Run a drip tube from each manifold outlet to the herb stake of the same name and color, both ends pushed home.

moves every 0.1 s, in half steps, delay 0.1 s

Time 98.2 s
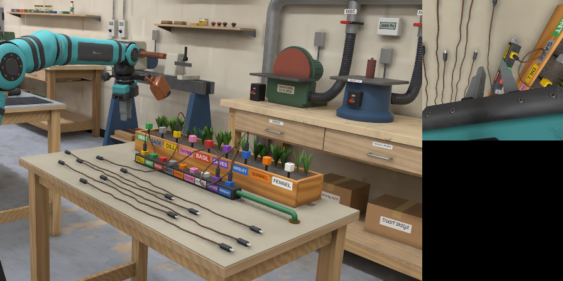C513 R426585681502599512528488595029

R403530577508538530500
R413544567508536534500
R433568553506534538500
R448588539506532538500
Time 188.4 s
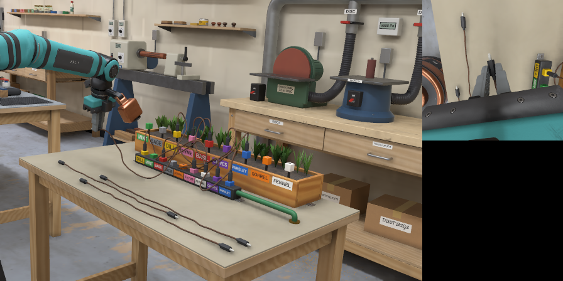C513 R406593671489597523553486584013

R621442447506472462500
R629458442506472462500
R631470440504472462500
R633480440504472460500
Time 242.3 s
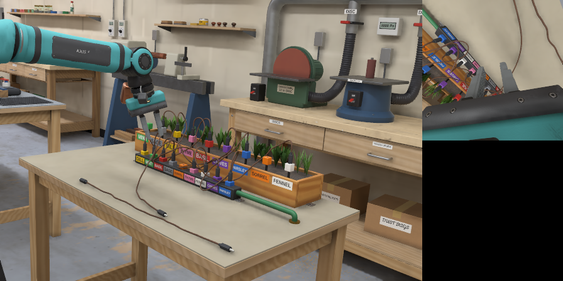C513 R463584609526596509410528466029

R523500412458470503500
R523502412458470503500
R523506410460470502500
R525514406462470502500
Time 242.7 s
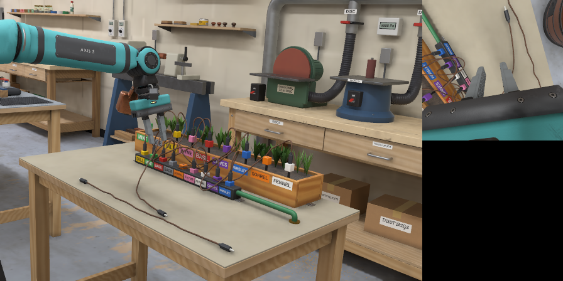C513 R467585595524597492418516445029

R527530400466476502500
R525546408474482502500
R517560432484490500500
R508558462
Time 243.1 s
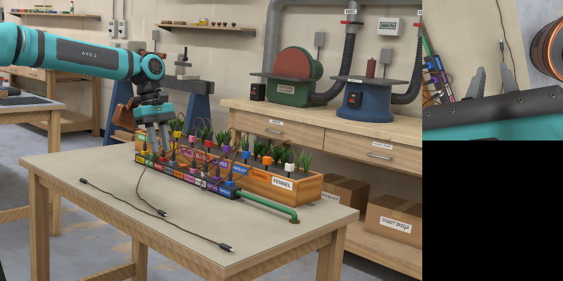C513 R471589579525594477427502431029

R502540484
hold
hold
hold
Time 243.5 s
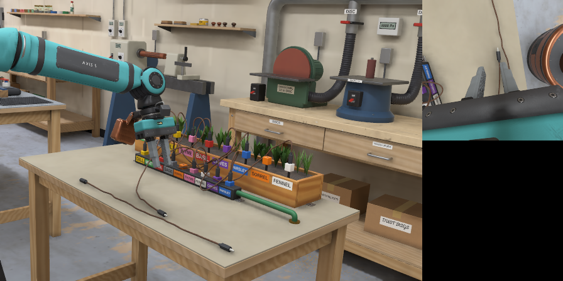C513 R472597574525593474429500430029

hold
hold
R498498500
R496498502
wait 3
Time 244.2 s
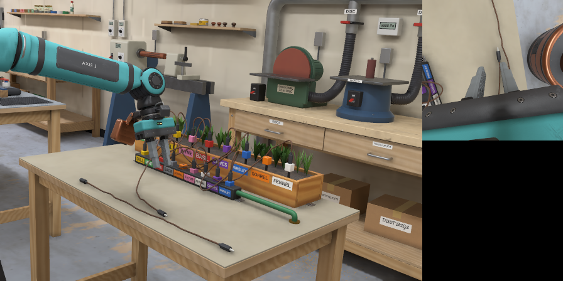C513 R472597575525593474428500430029

R500514492500502500492
R502532484500504500500
R504554476500506500500
R504570472500508500500
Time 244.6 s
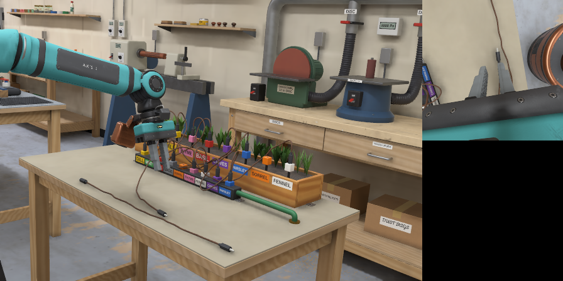C513 R473600573525593474428500431021

R502584474500510500500
R502592478500510500500
R500592484500508500500
R500584488
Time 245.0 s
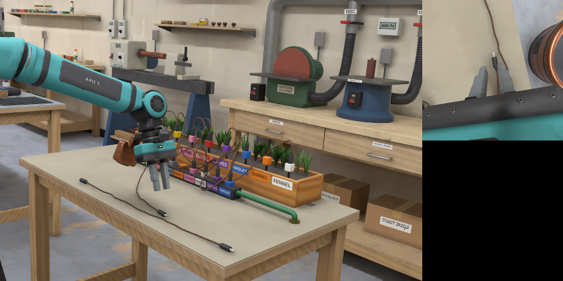C513 R473614570523593473424500435021

R498572492
R498558496
R498542498
R498530500
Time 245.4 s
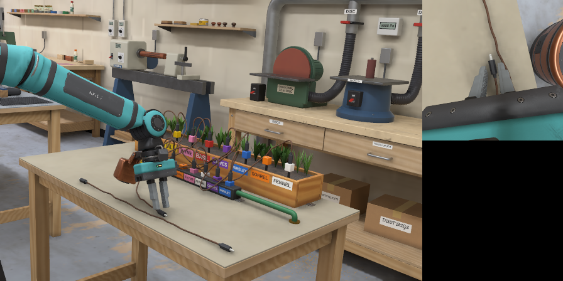C513 R473626568523593472423500436021

hold
R498506500
hold
R498500500500500500479
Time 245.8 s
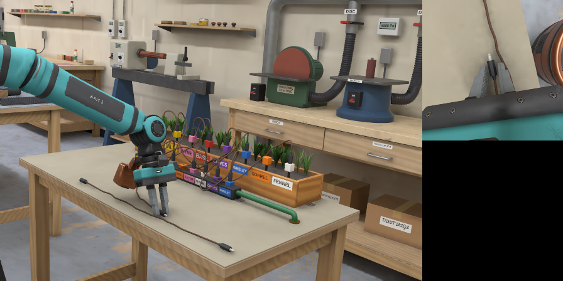C513 R473629568523593472423500436021

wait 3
R498500498
hold
hold
R498478498
R498454500
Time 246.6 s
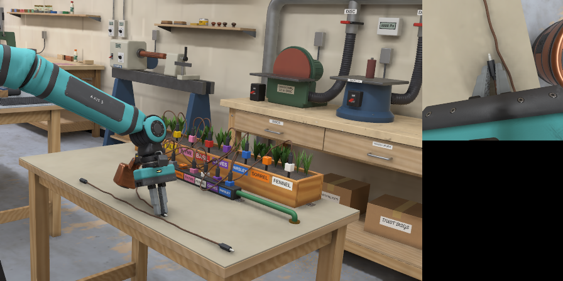C513 R473629568523593472423500436012

R496420504504502500500
R494396512506504500500
R490384532514510500500
R485382556520514498500
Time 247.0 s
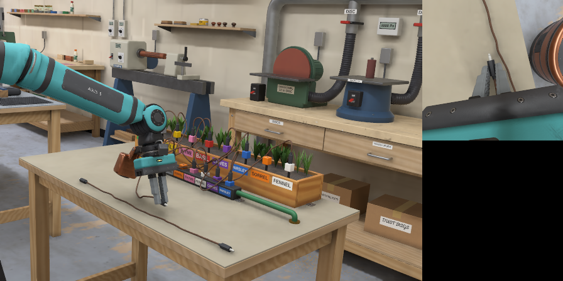C513 R473619569523594474423501437012

R479392584530520498500
R473402604536524498500
R469416618540528498500
R470424624540528498500
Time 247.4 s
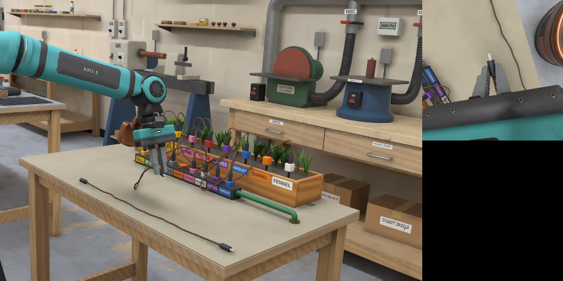C513 R470601581522596485417510446012

R468432628542528497500
R468440632542528497500
R466448636542528497500
R466456640542528497500
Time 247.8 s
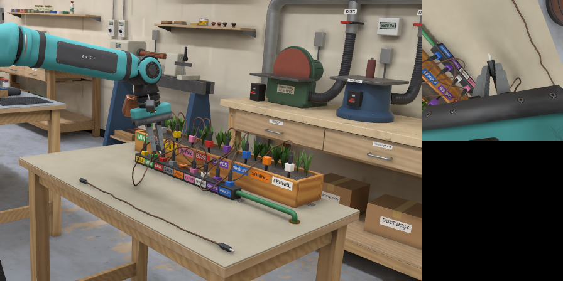C513 R466590602522598503409522464012

R466462642544526497500
R464470642544526497500
R464474644544528497500
R464478644542528497500
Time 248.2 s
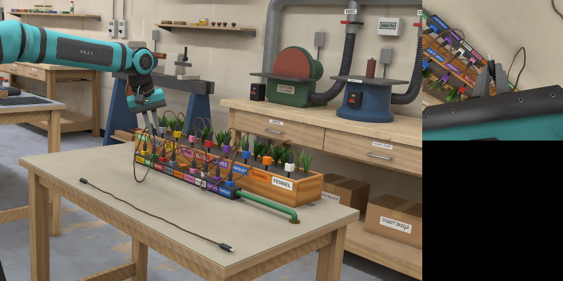C513 R460583625525594522406529484012

R464482644542528497500
R464484644542528497500
R464486646544528497500
R464484646544528497500
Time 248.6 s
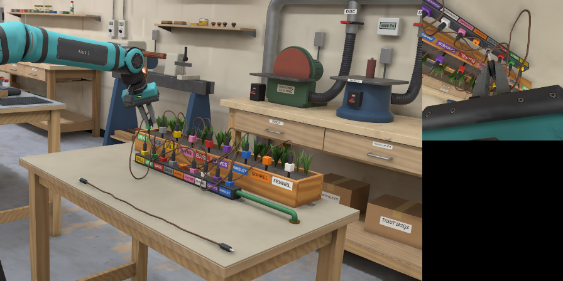C513 R455580649531587538405531507012

R464484644544526497500
R464484644542526497500
R464486642542526497500
R466486642542528495500
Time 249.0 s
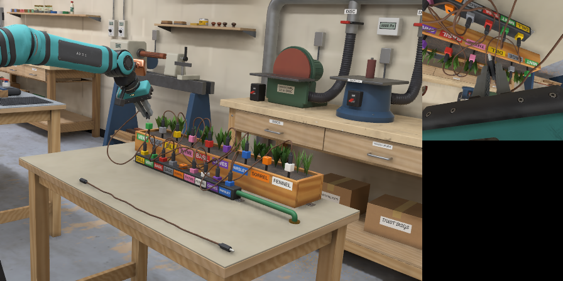C513 R449577673540576552408528529012

R466486642542528495500
R464486642542528495500
R464488642542526497500
R464488640542526497500
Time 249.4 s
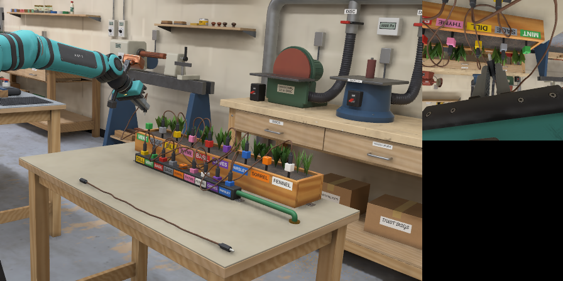C513 R444575696550562561416520550012

R466492638540526498500
R468500634538524498500
R474524624534522498500
R483550612528518498500
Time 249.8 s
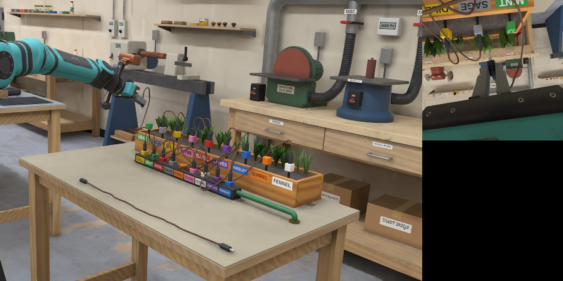C513 R438574720560547564424508565012

R507566592518512498500
R529566576510506498500
R541550556
R538534538
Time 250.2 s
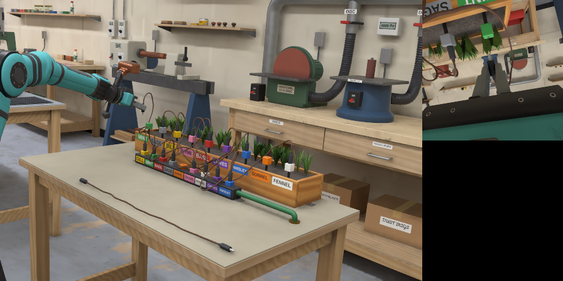C513 R437584737566539564430501571012

R524518520
R512506508
hold
hold
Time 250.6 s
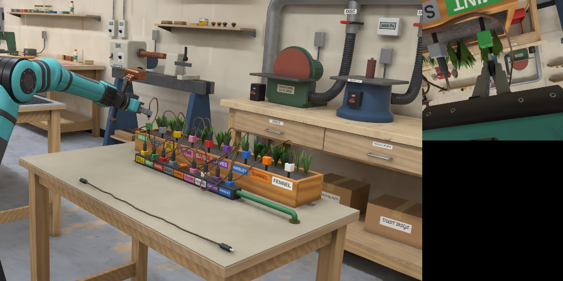C513 R442589742566538565430500571012

hold
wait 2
R502496494
hold
hold
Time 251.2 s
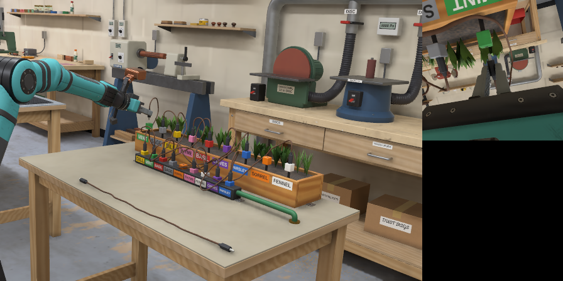C513 R442589743566538565430500571012

hold
hold
R502502498
R502508498502500500500
R502514498
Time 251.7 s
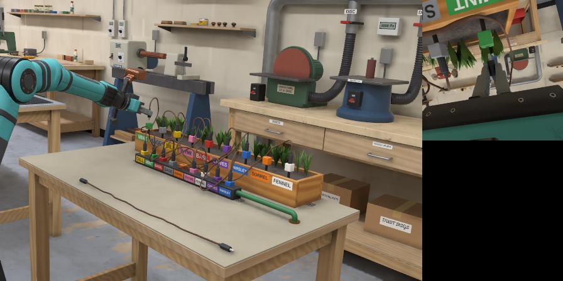C513 R443589742566538565430500571012

R502516498
R500518498
R500520496
R500522496
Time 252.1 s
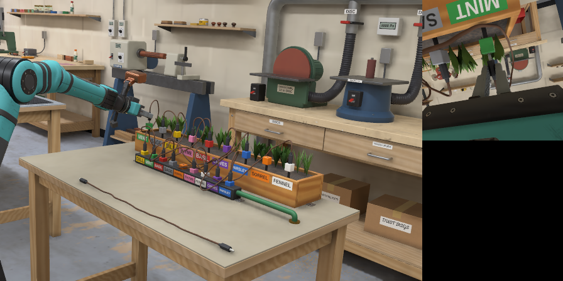C513 R443592742566537565430500571012

R502522498
R502524498
R502528498498502502500
hold
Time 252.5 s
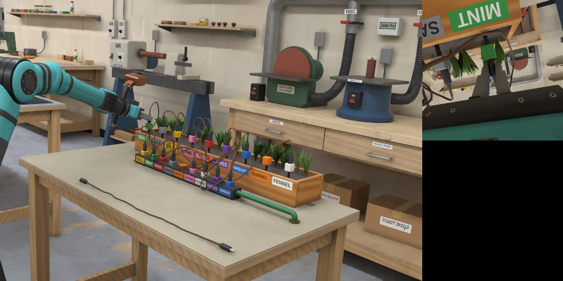C513 R443595742566536565430500571012

hold
R502510498
R502502498
R502498498
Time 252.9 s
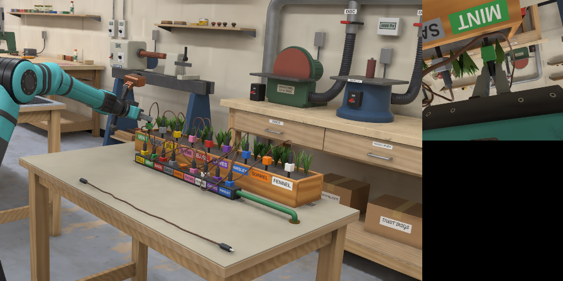C513 R443595742567536565430500572012

R502494498
hold
hold
hold
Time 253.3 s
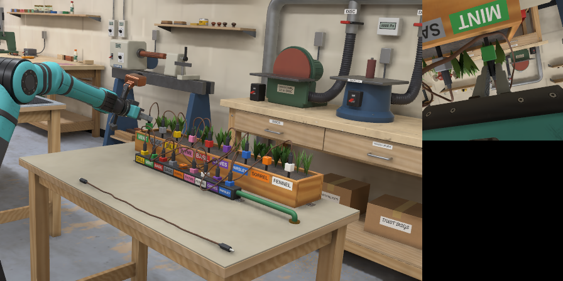C513 R443595742567538564431500572012

R502494498500500500512
hold
hold
hold
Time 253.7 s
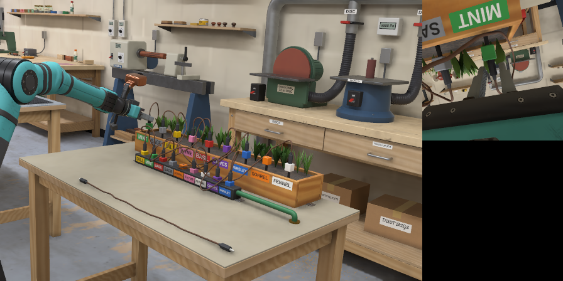C513 R443595742567538564431500572024

R492492488
R478484474
R461466456500500502500
R449446441500504506500
R449426435500510516500
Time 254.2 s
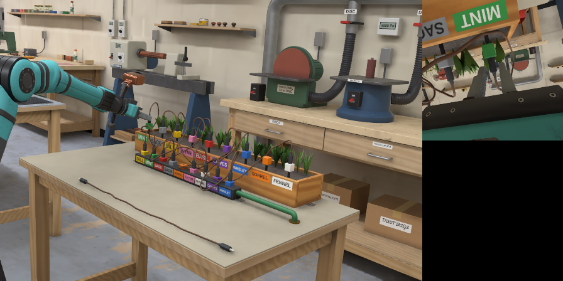C513 R440593740567538564431500572024

R461412438500518526500
R471414440500524534504
R477428432498526538500
R479452420498528540500
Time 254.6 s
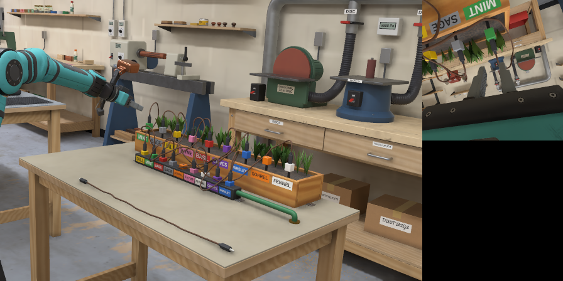C513 R433580730567545559437492577028

R477476408498528540500
R477496402500528540500
R477508402500528540500
R477510400500528540500
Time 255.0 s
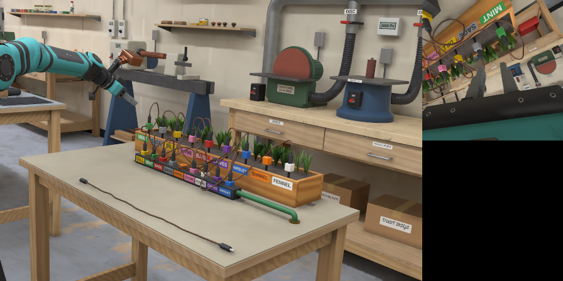C513 R429575716563561549453479586028

R477512400498528540500
R477514400498528540500
R475514400498528540500
R477514400498530540500
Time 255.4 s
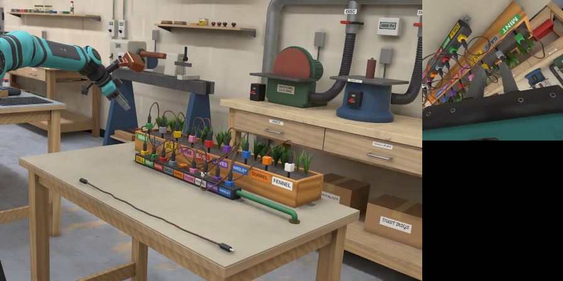C513 R425577700555574539474471592028

R477514400498530540500
R477514400498528540500
R475516400498528540500
R477518400498528540500
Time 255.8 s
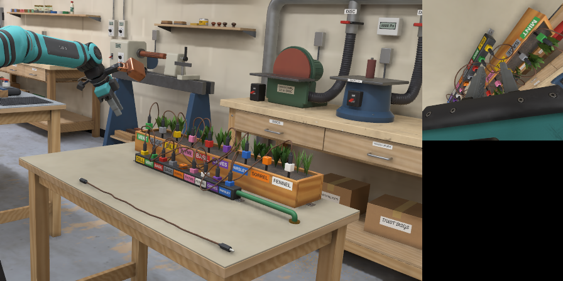C513 R421580684542585531496467594028

R477522402498528540500
R477522402498528540500
R477526402498528540500
R477528404498528540500
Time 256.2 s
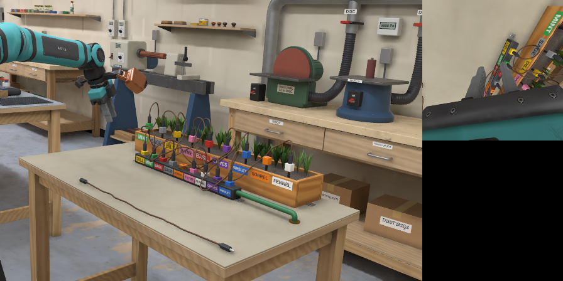C513 R417584668526593526519469593028

R479532406498528540500
R477534408498528540500
R479538408498528540500
R477542408498528540500
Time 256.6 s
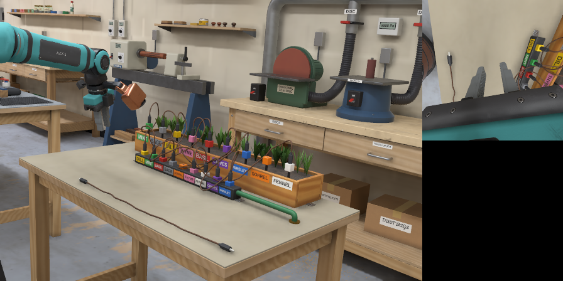C513 R414590653508597523540476588028

R479546410500528540500
R479550410500528540500
R477554410500526540500
R479566418498524536500
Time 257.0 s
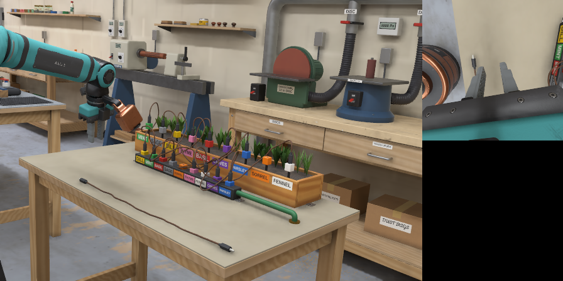C513 R410598638489597523558487580028

R483584436498518528500
R489592458498512518500
R494588478
R498564490
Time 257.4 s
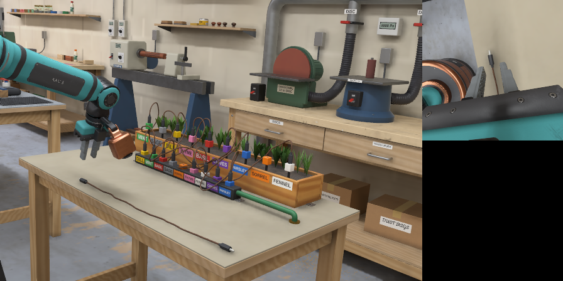C513 R407610627475594525569499573028

R498536496
hold
hold
hold
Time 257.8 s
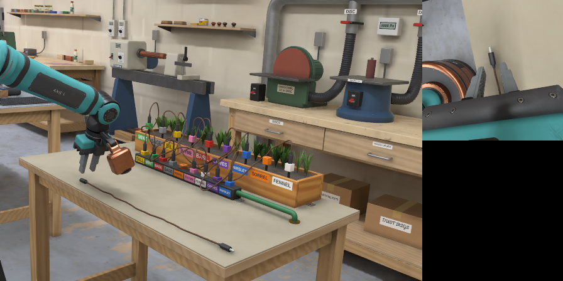C513 R407619626474593525569500572028

hold
hold
hold
R498498500
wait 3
R492512506
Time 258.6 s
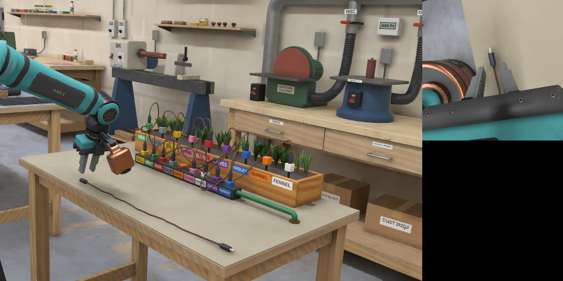C513 R407619626474593525569500572028

R484530512500502500500
R480544516
R484548512
R490542506
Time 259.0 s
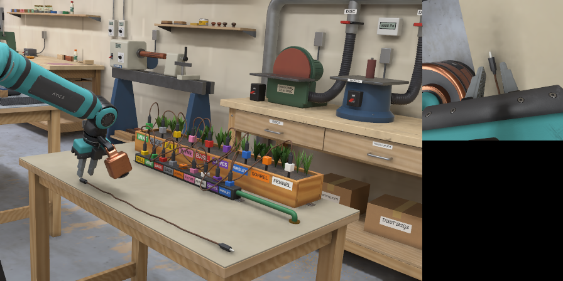C513 R405624628474593525570500572028

R496532502
R498518500
hold
hold
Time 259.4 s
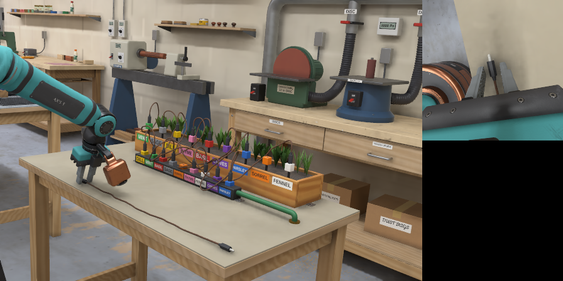C513 R404629629474593525570500571028

R498498498500500500472
hold
hold
hold
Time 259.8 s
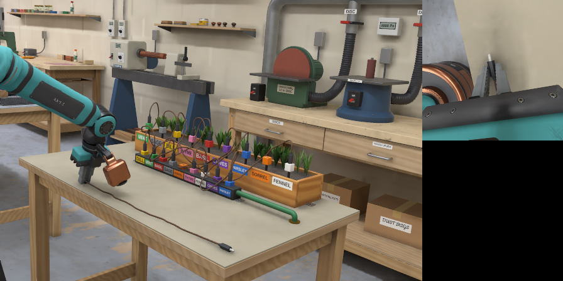C513 R404629629474593525570500571013

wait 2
R500478498
R500454498500500498500
R504422500498496492500
R508402502498492486500
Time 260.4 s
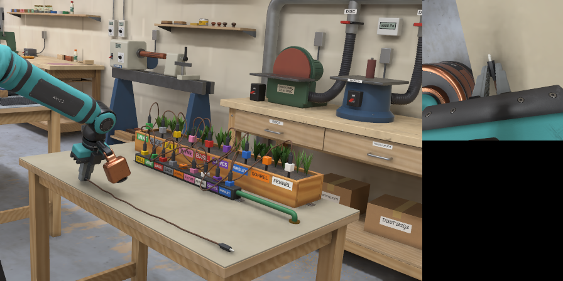C513 R404626628475594525570500571013

R516398506494486474500
R526402508492482466500
R538414512490478460500
R548424517489478458500
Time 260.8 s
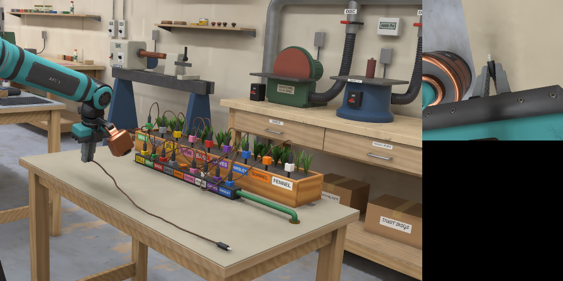C513 R407610629487597520563493577013

R556434521489478458500
R560438521491478458500
R564442521491478456500
R566444521489478456500
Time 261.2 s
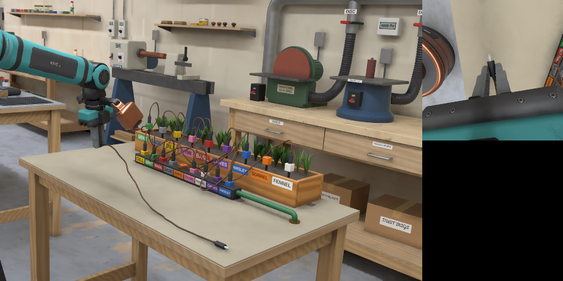C513 R416599633508599513550484585013

R570450523489478456500
R572454525489478456500
R576460525489478456500
R576464527491478456500
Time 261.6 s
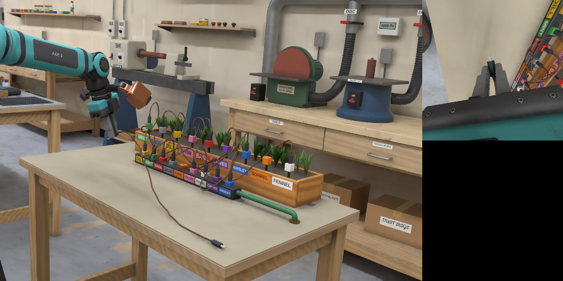C513 R428591637531595510534479592013

R578474527491476456500
R580482529489476458500
R582488529489478456500
R584494529489478456500
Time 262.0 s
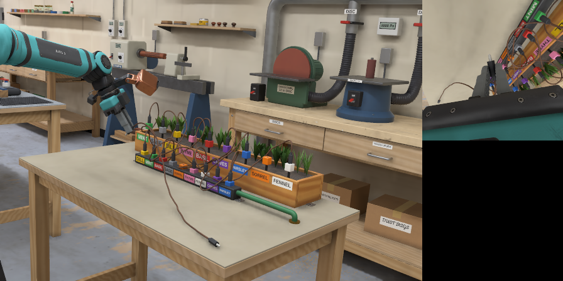C513 R441587642551585510516479596013

R582502527491478456500
R582508527491476456500
R582514527491476456500
R580520527489476456500
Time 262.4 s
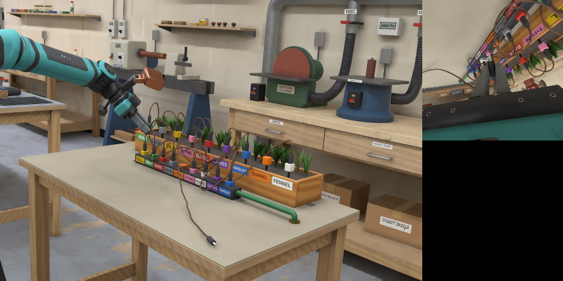C513 R455587647569571513499483599013

R578528527489478458500
R574538525489478458500
R566554521491478456500
R560570517491478458500
